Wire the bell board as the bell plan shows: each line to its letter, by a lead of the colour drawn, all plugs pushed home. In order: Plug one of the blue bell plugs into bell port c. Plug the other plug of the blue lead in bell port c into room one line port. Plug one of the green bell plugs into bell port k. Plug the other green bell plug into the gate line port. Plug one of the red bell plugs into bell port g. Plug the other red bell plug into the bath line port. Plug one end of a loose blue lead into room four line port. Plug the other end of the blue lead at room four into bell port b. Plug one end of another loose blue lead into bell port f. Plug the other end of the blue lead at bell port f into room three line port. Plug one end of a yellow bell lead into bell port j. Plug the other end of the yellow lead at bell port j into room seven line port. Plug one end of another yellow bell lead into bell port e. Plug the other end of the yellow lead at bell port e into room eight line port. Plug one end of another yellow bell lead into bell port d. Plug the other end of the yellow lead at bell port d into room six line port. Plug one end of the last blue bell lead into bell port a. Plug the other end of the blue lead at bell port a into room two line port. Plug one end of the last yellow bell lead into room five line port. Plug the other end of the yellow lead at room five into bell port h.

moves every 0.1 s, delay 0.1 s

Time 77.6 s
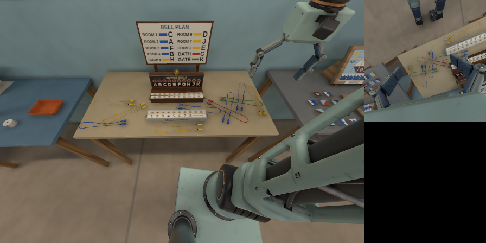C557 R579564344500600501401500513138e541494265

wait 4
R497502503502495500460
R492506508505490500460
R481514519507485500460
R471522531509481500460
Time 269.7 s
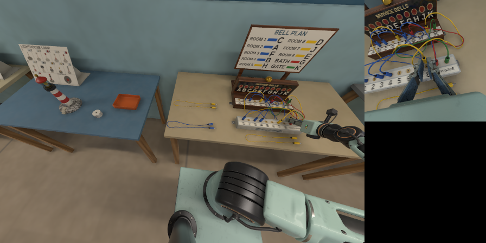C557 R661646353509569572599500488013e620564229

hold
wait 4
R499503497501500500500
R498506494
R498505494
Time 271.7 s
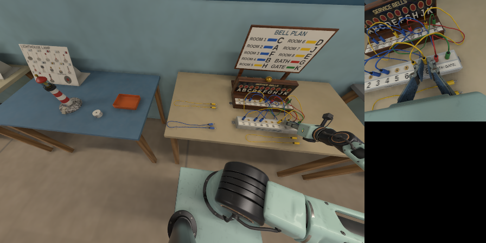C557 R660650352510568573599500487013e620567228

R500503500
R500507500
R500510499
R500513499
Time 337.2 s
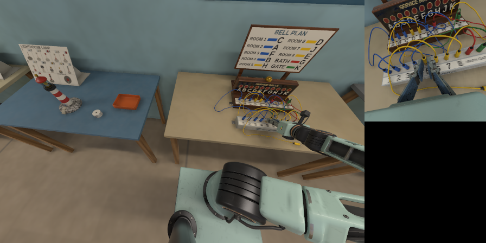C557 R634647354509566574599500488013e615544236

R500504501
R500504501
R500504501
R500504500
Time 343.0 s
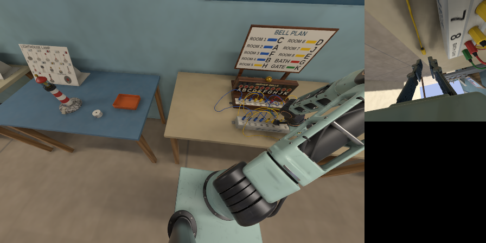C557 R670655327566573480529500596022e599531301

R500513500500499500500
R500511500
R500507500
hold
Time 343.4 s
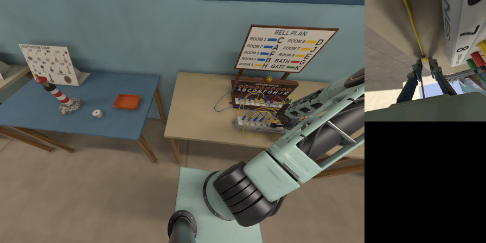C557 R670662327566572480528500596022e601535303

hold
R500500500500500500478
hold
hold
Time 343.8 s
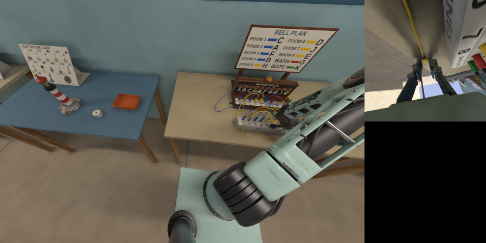C557 R670662327566572480528500596020e602536303

hold
hold
hold
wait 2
R500489501
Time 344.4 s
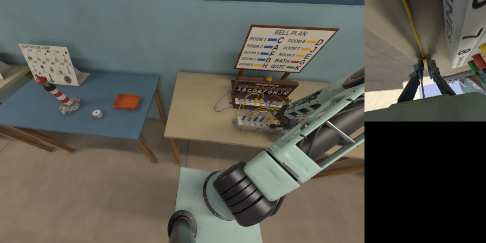C557 R670662327566572480528500596013e602536303

R500477503500501501500e494485490
R499463510501503504500e491479485
R501452519502504506500e489477484
R500447528503506510500e491481484
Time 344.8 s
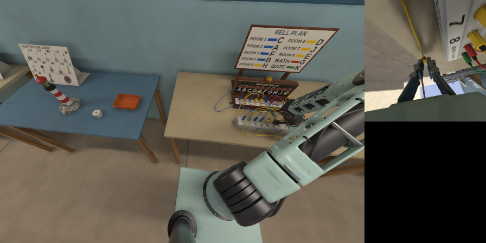C557 R670653329564574480530500595013e599530299

R500450532505509513500e499491487
R501460535508512518500e511506490
R502470535511515523500e522520495
R502483533514516525500e528531498
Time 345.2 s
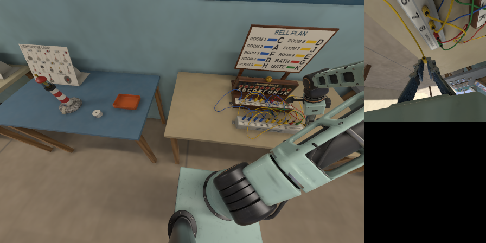C557 R670632342546586479542499591013e599525293

R501494529516517524500
R500498526517517523500
R500498526518517522500
R500499525520518521500
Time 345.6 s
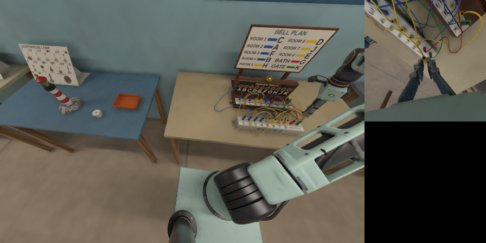C557 R670626356508600494563500577013e610540293

R500500526521518519500
R499500526522519517500
R497500527523520515500
R497499527523522512500
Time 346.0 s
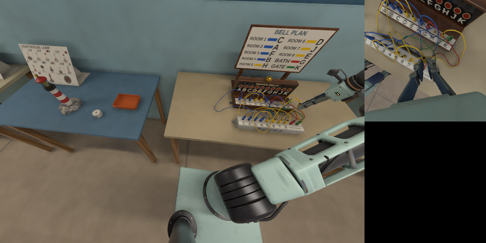C557 R670626367482595526582500558013e617552290

R496498528522524510500e510497457
R495499529520527507500
R494502528516528504500
R493512524511527501500
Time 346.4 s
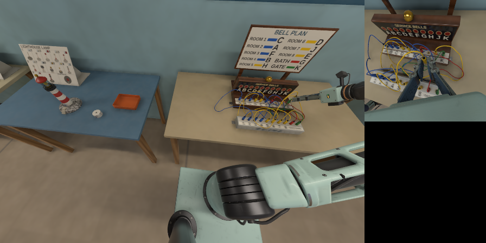C556 R668626380485578560597500525013e621551274

R494524519508524500500
R496535510505516500500
R498540504502508500500
R499534507501504500500
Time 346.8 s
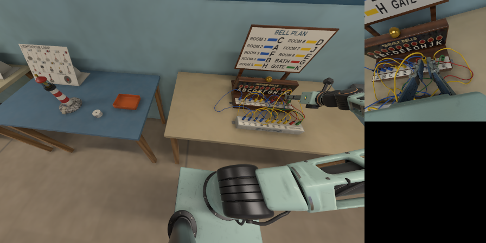C557 R666635387506569572600500492013e620547271

R501522513
R502511517500501500500
R501505518
R501501511
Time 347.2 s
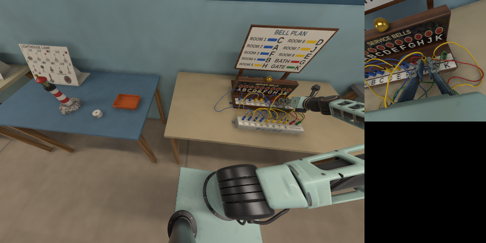C557 R667645393508569572599500488013e622555276

hold
R500499500
hold
hold
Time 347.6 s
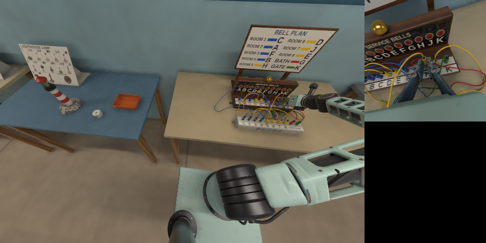C557 R667646395509569572599500488013e622555279

hold
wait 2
R498503497501501500500
R496506494502501500500
R497505496
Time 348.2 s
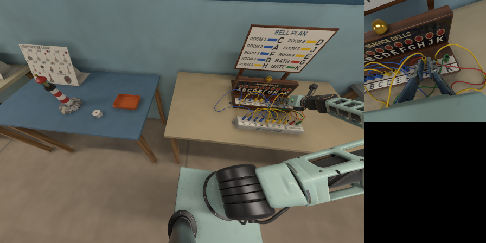C557 R666646394510568573599500487013e622555278

R499504499
R500504501
R500504501
R500504501
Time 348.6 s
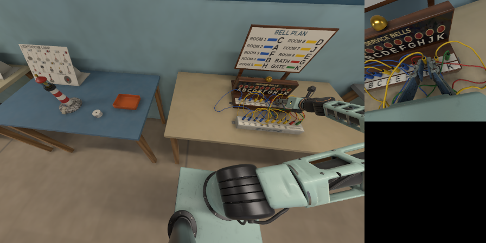C557 R666648394509567573599500487013e623557276

R500504501
R500505500
R500505500
hold
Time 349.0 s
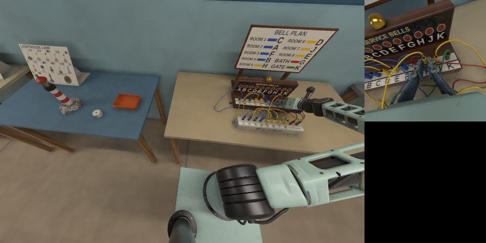C556 R666649394510567573599500487013e623558277

R500504500
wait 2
R500506500
R500510500
R500512499
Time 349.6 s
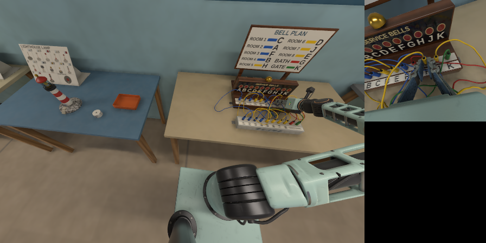C556 R666650394510567574599500487013e624558277

R500513499
R500513499
hold
R500507499
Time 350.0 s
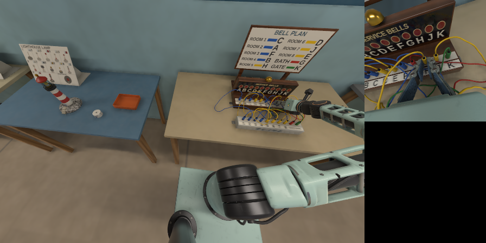C556 R666652394510566574599500487013e625561276

R500505500
hold
hold
R500502500
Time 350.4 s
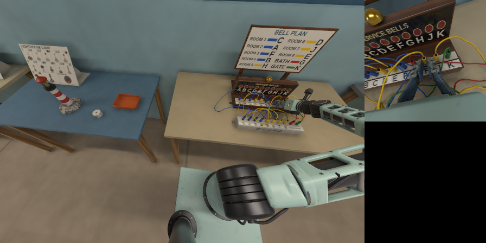C556 R666652394510567574599500487013e624560277

R500501500499500501510
R500500500499500500507
hold
hold
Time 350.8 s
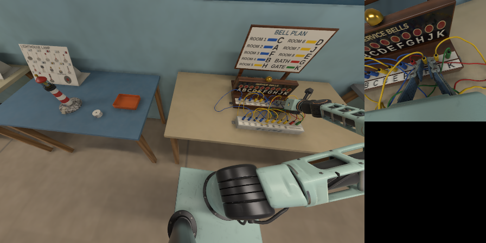C556 R666651394510567573599499487019e624559277

hold
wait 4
R500499501
R501496501
hold
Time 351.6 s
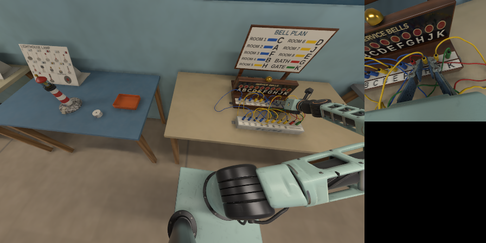C557 R666651394510567573599499487020e623559277

R500498500
hold
R500500500500500500480
hold
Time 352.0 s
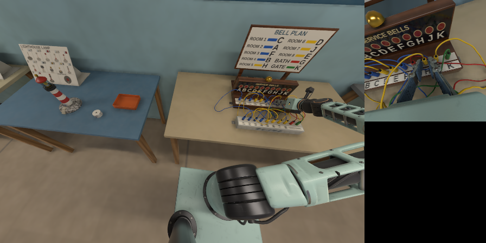C557 R666650394510568573599499487020e623558277

R500500500
hold
hold
hold
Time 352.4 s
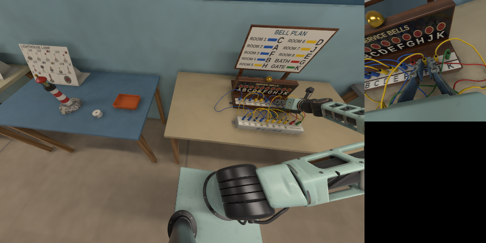C557 R666650394510568573599499487013e623558277

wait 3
R500500499
R500503499
R500507499
R500508499
R500507499
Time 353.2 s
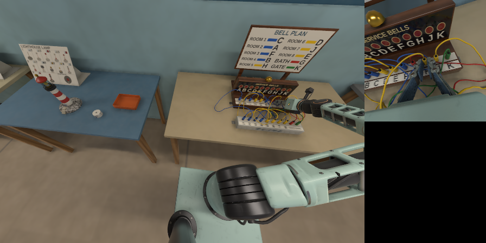C556 R666651394510567574599499487013e624559277

R500505499499500501500
R500503499
R500502499
hold
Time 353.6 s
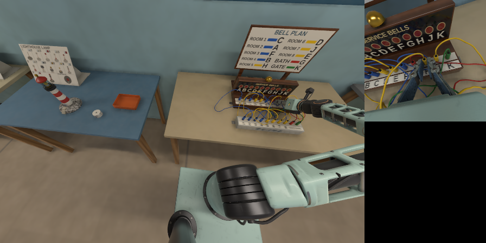C557 R666651394510567574599500487013e624559276

hold
R500502499499500500510
R500502499499500500509
hold
hold
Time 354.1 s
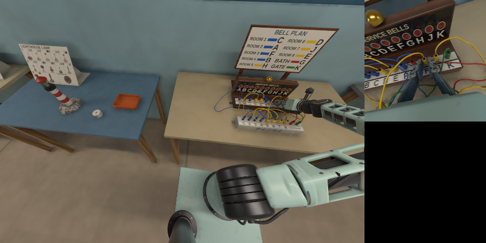C557 R666651394510567573599500487020e623559277

R500497497
R499491490e500494488
R498484482
R497477476
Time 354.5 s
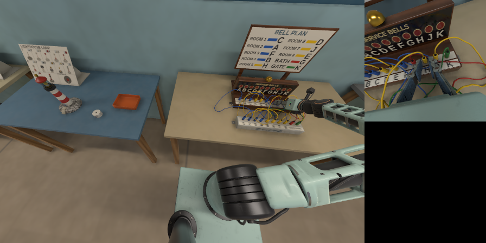C557 R666649392510567573599500487022e623557274

R496471473498499501500
R496467469495499501500
R495463468492500501500
R495459466490500502500
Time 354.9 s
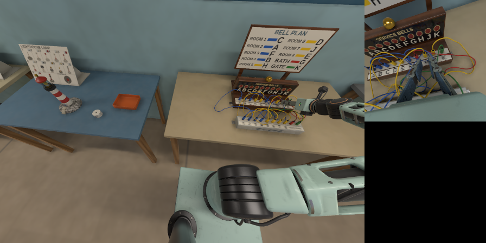C557 R664637380509570571599500487022e619544265

R496458465489499502500
R497460467489499502500e472464495
R497465473491500501500e477472496
R498475480493500501500
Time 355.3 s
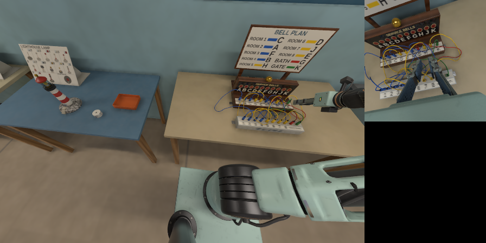C557 R662619365508580560599500487022e607525262

R498487489
R500495496498500501500
hold
hold
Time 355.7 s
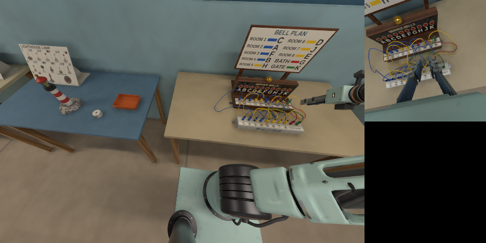C557 R661612359507583555599500487022e602520261

hold
hold
hold
hold
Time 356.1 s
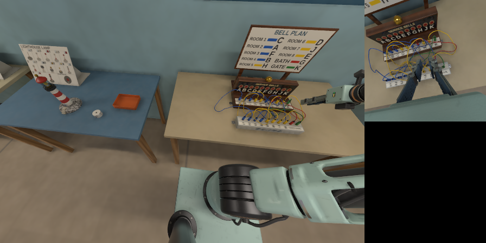C557 R661612359507584554599500487022e602520261

hold
hold
hold
hold
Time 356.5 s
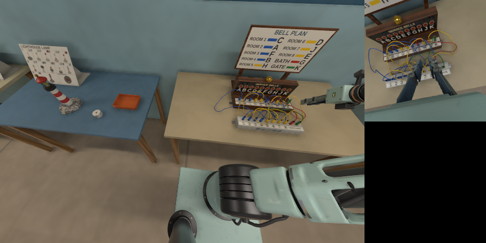C557 R661612359507584554599500487022e602520261

done
